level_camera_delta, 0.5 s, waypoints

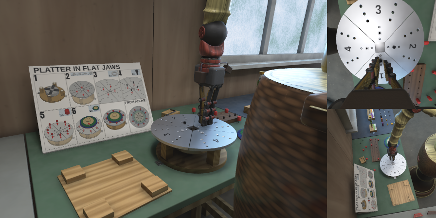R 149 266 705, 0 100 -1, -55 1 84, 13. Camera 1202, 1 32 95, 100 -3 0

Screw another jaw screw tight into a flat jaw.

R491502487501500500499
